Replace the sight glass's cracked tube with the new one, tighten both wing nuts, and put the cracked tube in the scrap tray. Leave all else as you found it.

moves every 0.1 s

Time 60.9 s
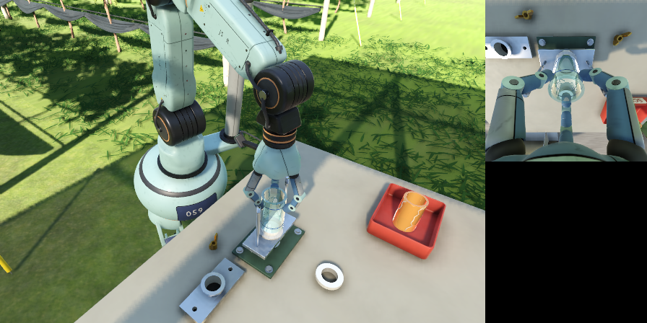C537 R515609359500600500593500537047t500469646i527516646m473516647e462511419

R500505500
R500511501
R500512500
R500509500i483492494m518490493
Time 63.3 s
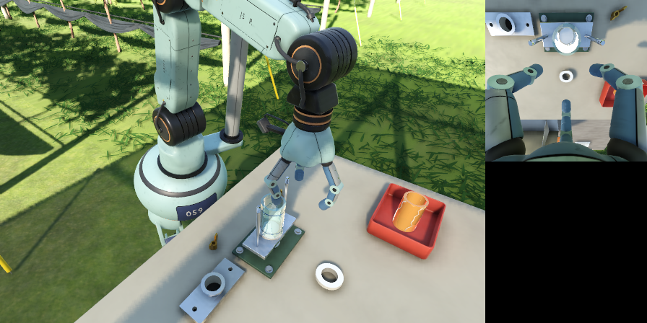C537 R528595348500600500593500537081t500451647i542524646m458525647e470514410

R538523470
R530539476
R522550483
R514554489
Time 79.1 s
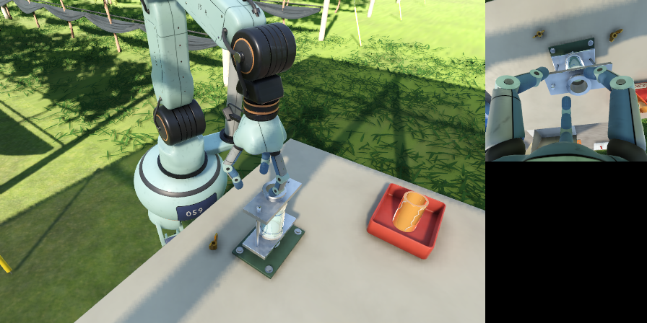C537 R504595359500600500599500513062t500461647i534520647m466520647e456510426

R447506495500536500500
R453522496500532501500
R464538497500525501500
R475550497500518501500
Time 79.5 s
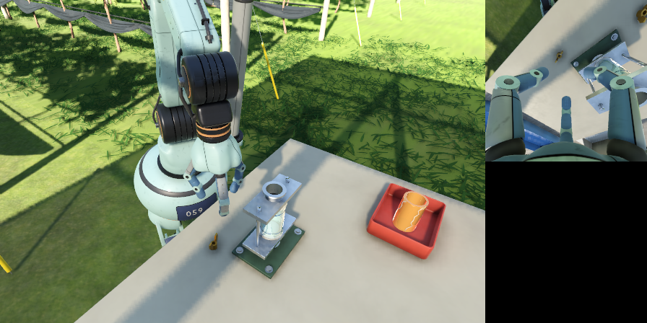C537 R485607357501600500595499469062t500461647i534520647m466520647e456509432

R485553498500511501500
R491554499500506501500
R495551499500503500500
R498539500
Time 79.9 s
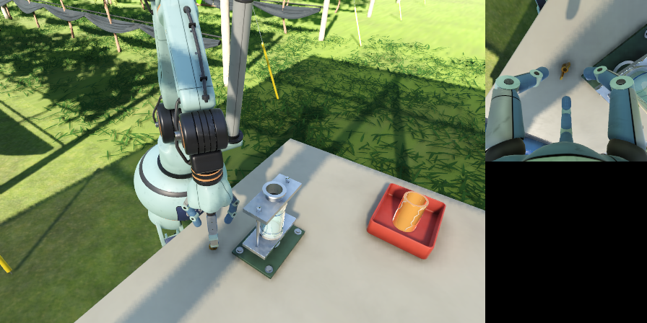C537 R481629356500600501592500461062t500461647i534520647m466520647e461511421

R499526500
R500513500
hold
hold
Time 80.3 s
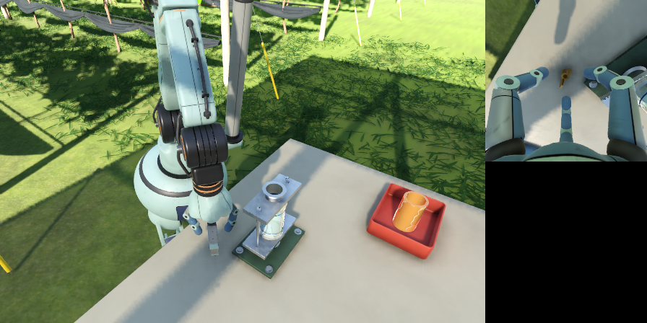C537 R481634357500600500592500461062t500461647i534520647m466520647e462512416

hold
hold
R500507500t500506500i495497500m505497500
R500514499500499500500
R500517499500498500500t500506500i495497500m505497500
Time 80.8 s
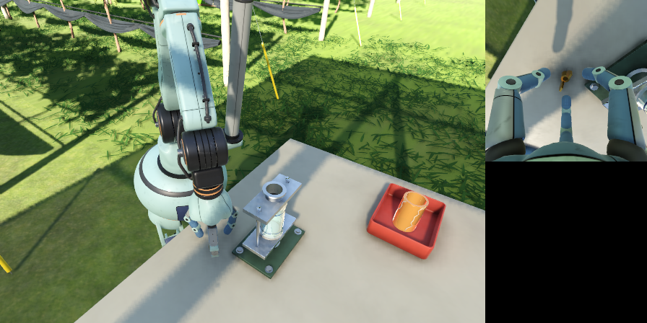C537 R481637356500600500592500462055t500465647i531518647m470518647e463512414

R500515500t500506500i495497500m505497500
R500509500t500506500i495497500m505497500
Rt500506500i495497500m505497500
Rt500506500i495497500m505497500
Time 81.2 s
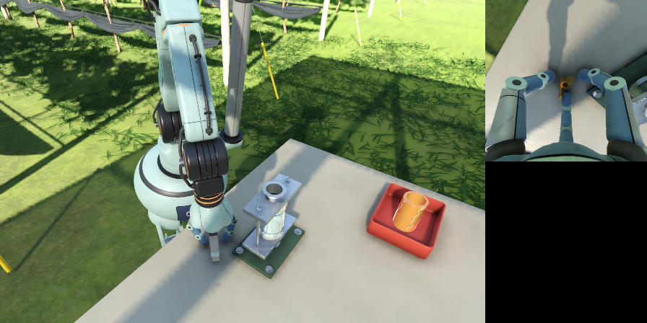C537 R481642356500600500593500463042t500472647i525515647m475515647e464513411

Rt500506500i495497500m505497500
Rt500506500i495497500m505497500
Rt500506500i495497500m505497500
Rt500506500i495497500m505497500
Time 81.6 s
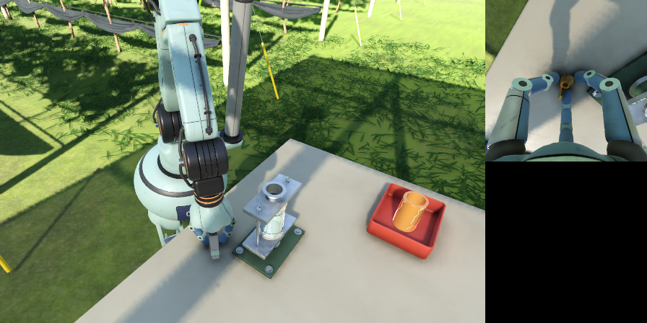C537 R481642356500600500593500463028t500479647i520512647m481512647e464513411

Rt500506500i495497500m505497500
Rt500506500i495497500m505497500
Rt500506500i495497500m505497500
Rt500501499i495497499m505496499
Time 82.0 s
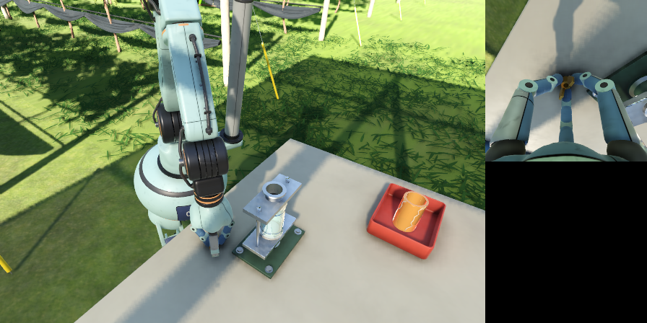C537 R481642356500600500593500463017t500486647i515509647m486509647e464513411

Rt500500499i499499499m506496499
Rm506496499
Rt500507498i496497498m503497498
Rt500510496i491494496m506496496
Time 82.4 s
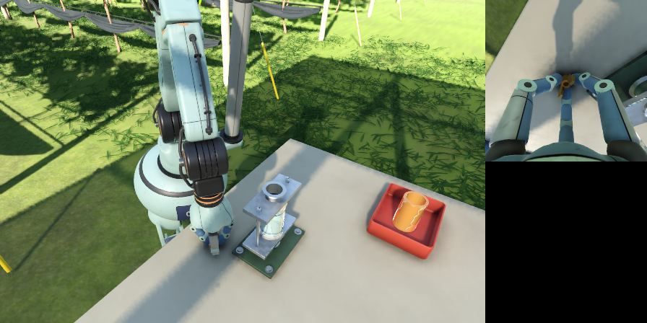C537 R481642356500600500593500463013t500485647i514509647m490507647e464513411

Rt500510496m505496496
Ri492493495
Ri493492496
hold
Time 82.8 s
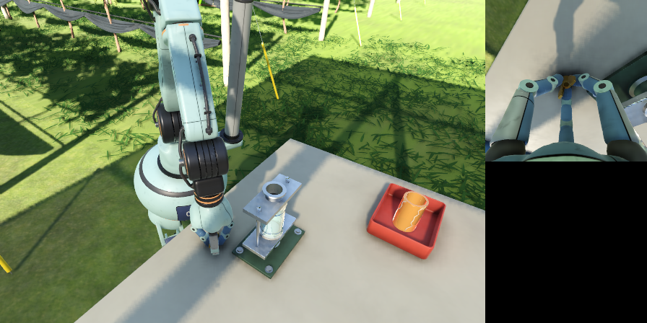C537 R481642356500600500593500463011t500486647i512509647m490507646e464513411

hold
R500489500
R500477500
R501463501
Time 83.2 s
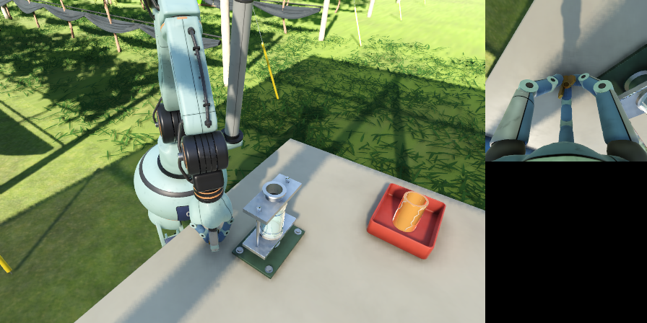C537 R481637356500600500593500463011t500486647i512508647m490507646e463512415

R502451500500501500500
R503443499500504500500i493491495
R505443498500506500500t500509496i491490494m506495496
R510442496501510501500t500510495m507494495
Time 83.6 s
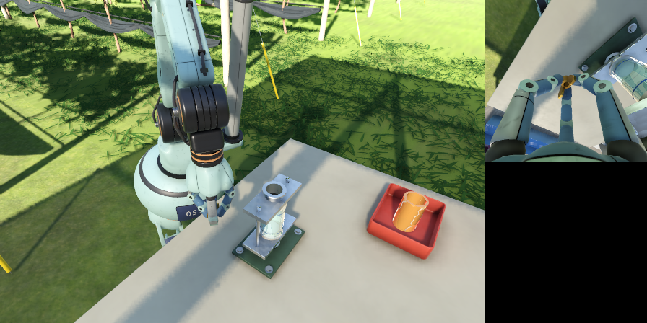C537 R483613356500600499591499458011t500486647i512508647m490507646e458509429

R517446494501515501500i490489493m508494495
R529457490500527500500m507495496
R540472486500537500500
R544487484500540500500
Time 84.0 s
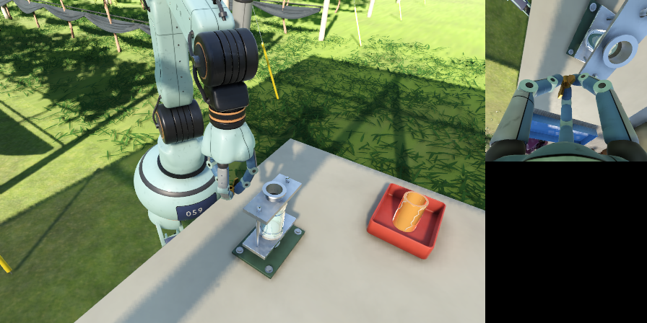C537 R495594352499600500568500427011t500486647i512507647m490506646e457510427

R538500486500535499500
R524508492500523499500
R510511497500510499500
R503508499
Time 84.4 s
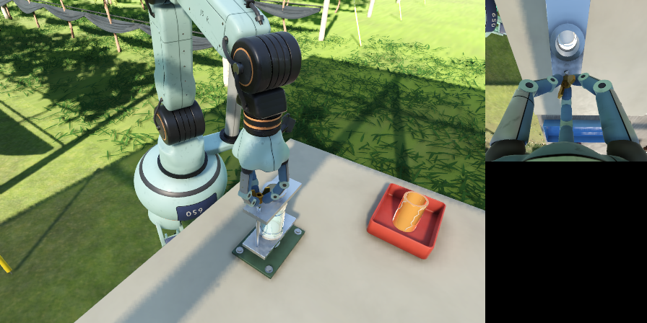C537 R506596348499600500537500407011t500486647i512507647m490506646e462511419

hold
hold
Rt501511495m506495497
hold
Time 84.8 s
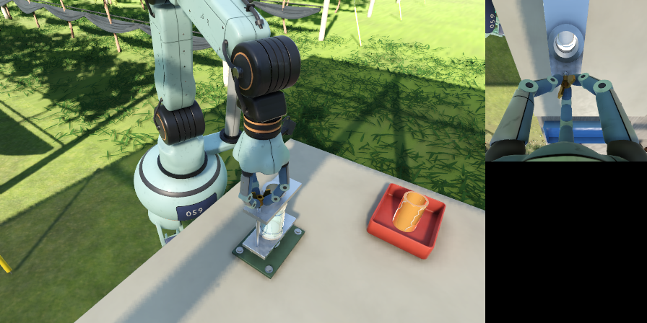C537 R506597348500600500537500407011t500486647i512507647m490506646e462511419

R500503500
R500506500
R500507500
R500506500
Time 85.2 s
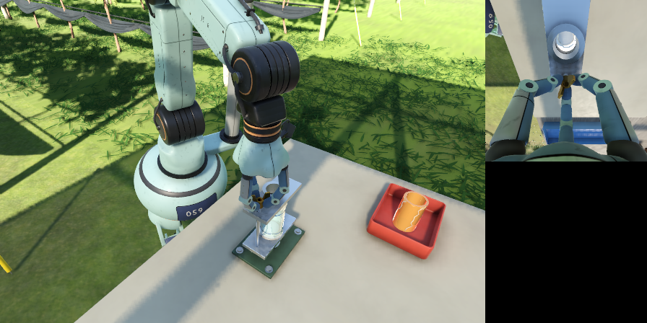C537 R506599348500600500537500407011t500486647i512507647m490506646e462511418

R500506500t501511495i490489493m505495497
R500505500
R500503500
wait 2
Rt500506497i495494497m503498498
R500500500t500501500i499500500m501500500
Rt500498500i502501500m498501500
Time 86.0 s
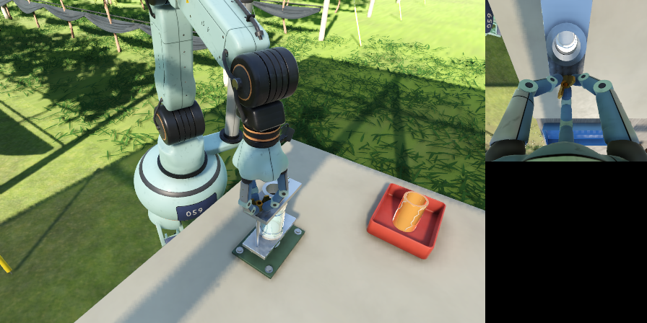C537 R506600348500600500537500407012t500485647i512508647m489507647e462511418

R501500500t500496500i504502500m496502500
R502499499t500490499i509505499m490505499
R503497498t500481499i518509500m483509500
R503495497t500486499i513507500m486508500
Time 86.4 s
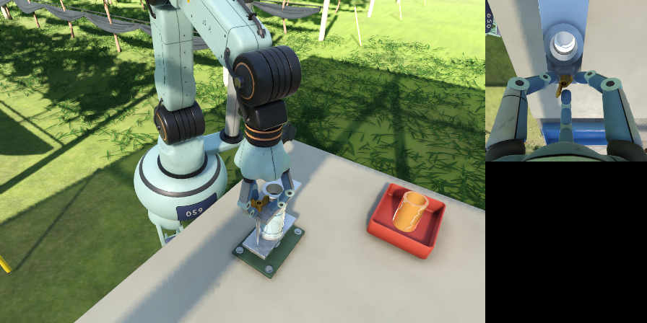C537 R507600347500600500537500407039t500471647i524514646m478513646e462511418

R504495496t500493500
R504495496i502501500m497502500
R504495496
hold
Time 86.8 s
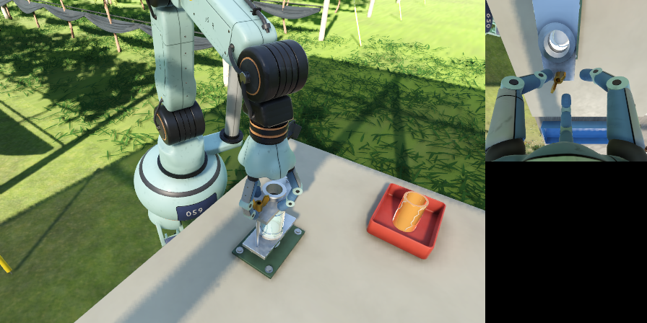C537 R509597345500600500537500407049t500468647i528517646m472516646e463512416

R501499499
hold
hold
R510500496
R518500491
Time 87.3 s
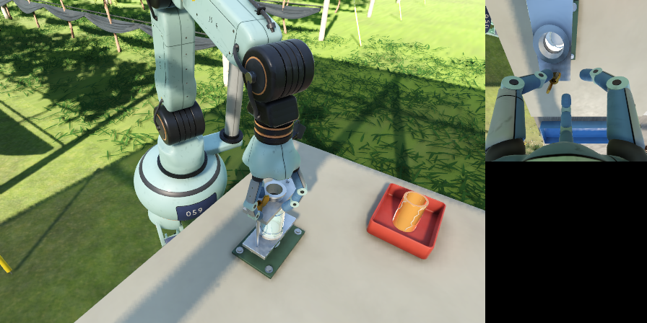C537 R511597344500600500537500407049t500468647i528517646m472516646e464512415

R514500483
R503500479
R491500481t500504499
R482500487
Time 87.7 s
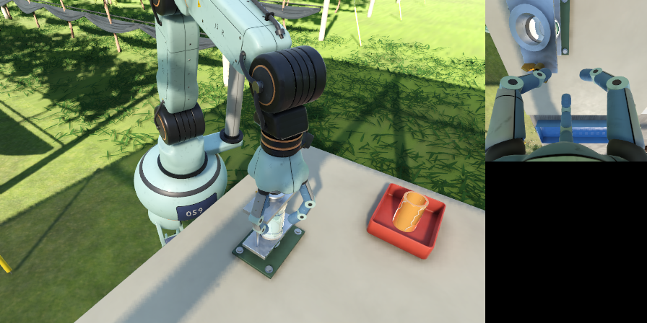C537 R511597337500600500537500407049t500467647i528517646m472516646e468514409

R478500500t500505498
R480501512t500502499
R491501520
R503500522t500496501
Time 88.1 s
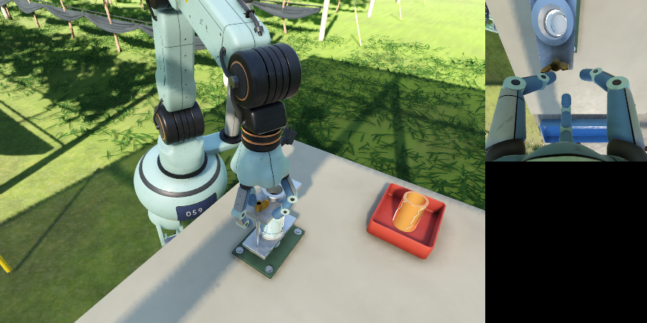C537 R506597341500600500537500407044t500474644i528517646m472516646e464512414

R514500517t500494502
R521501508t500493502
R521501495t500492503
R516501483
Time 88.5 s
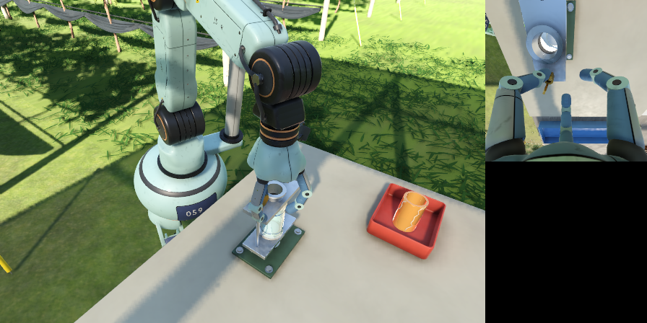C537 R513597342500600500538500407051t500463648i528517646m472516646e466513413

R503501478
R490501481t500504499
R481500490t500506499
R477500501
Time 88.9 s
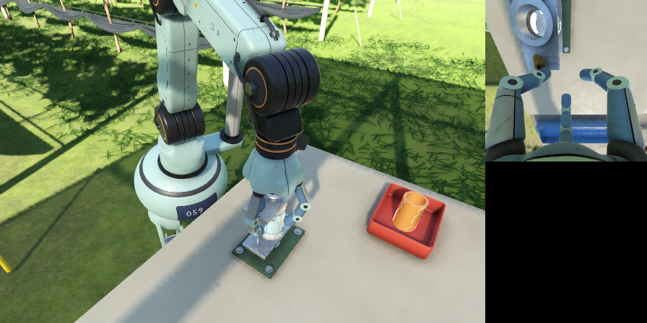C537 R509598336500600500537500407049t500467647i528517646m473516646e467514409

R481500512t500505499
R490501521
R504501522
R515500517t500496501
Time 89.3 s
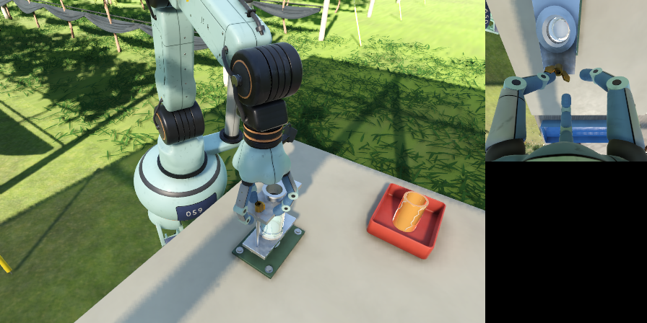C537 R507598343500600500537500407045t500473646i528517646m473516646e464512415

R522500505t500495501
R522501494t500494501
R512501483
R501501478
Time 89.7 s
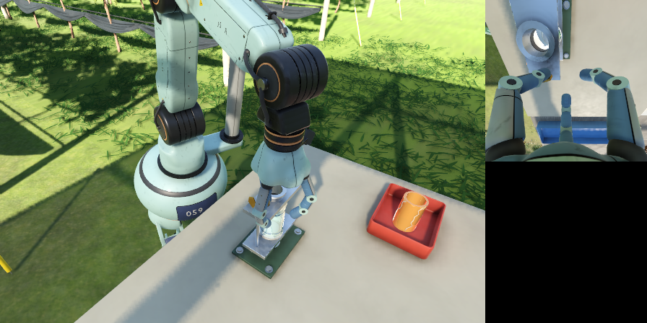C537 R514598340500600500537500407052t500463647i528517646m473516646e467514411

R489500482t500504499
R480500490t500505499
R478500503t500505499
R482501514t500503499
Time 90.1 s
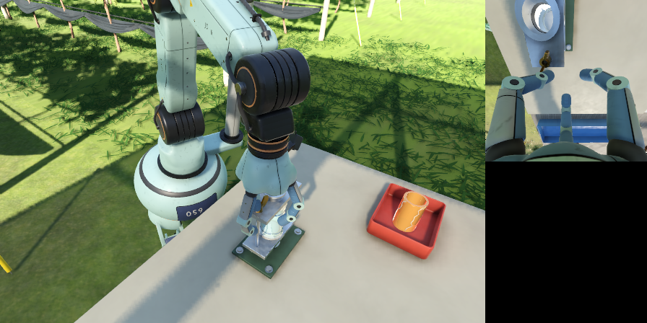C537 R507598338500600500537500407046t500471645i528517646m472516646e466513411

R493501522t500499500
R505501522t500497501
R516501515t500495502
R522500505t500494502
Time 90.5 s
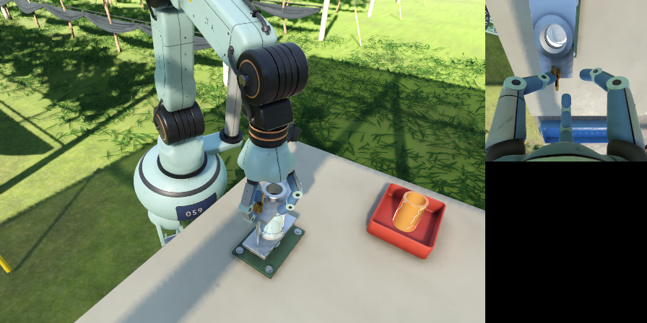C537 R509598344500600500538500407045t500474645i528517646m473516646e464512415

R520501494t500492503
R515501484t500495501
R500501479
R487501481
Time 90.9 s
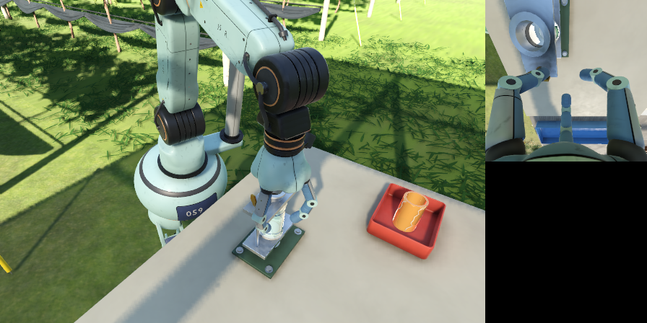C537 R513598338500600500537500407052t500462648i528517646m473516646e468514409

R479500492t500505499
R477500503t500505499
R482500514t500505499
R493501522
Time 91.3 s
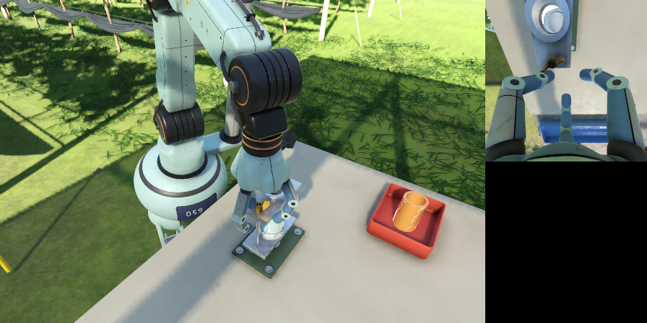C537 R505598340500600500537500407046t500472645i528517646m473516646e465513413

R508501521t500498501
R518501515t500496502
R522501503t500495502
R520501492
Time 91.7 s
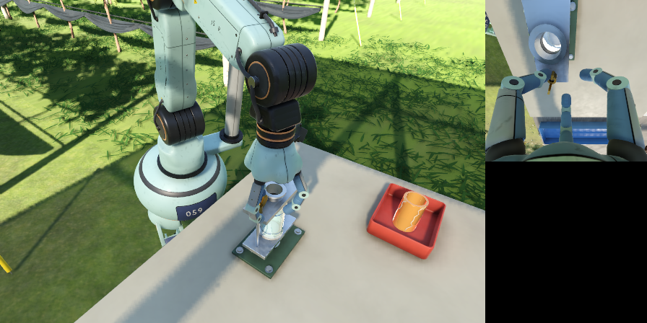C537 R512598344500600500538500407050t500465648i528517646m473516646e465512414

R510500482
R499500479
R496500486t500504499
Rt500506498
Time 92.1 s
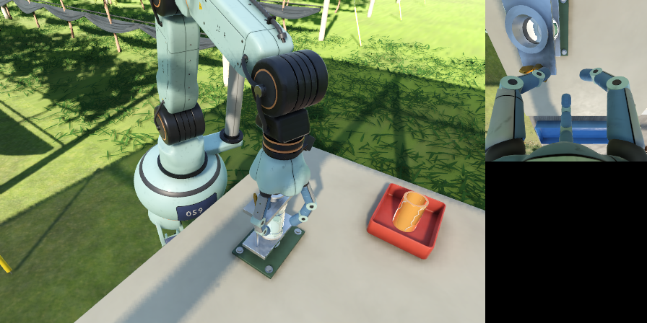C537 R513599337500600500537500407051t500464648i528517646m473516646e468514409

Rt500506498
hold
Rt500503499
R501500500t500505499i494497499m505497499
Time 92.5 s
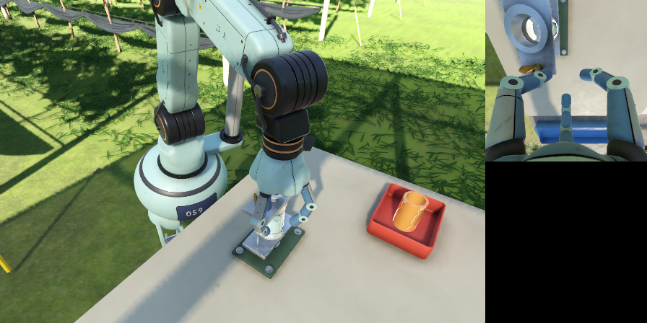C537 R513599337500600500537500407049t500467647i528516646m473516646e468514409

R503497501t500511497i487493496m512493496
R503487502t500516495i481489492m519489492
R502478506500496500500t500498501i503501501m497501501
R505482525500484500500
